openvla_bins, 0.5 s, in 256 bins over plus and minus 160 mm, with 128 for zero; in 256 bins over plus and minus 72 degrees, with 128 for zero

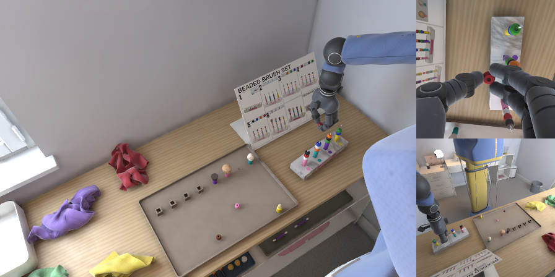R 454 -67 1396, 12 57 81, 56 64 -53, 7, tips 0 -14 177, 15 14 178, -15 16 178. Base. Camera 1258, -6 -61 -79

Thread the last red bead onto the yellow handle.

194 114 119 129 144 149 0 128 128 128 128 128 128 128 128 128 128 128 128
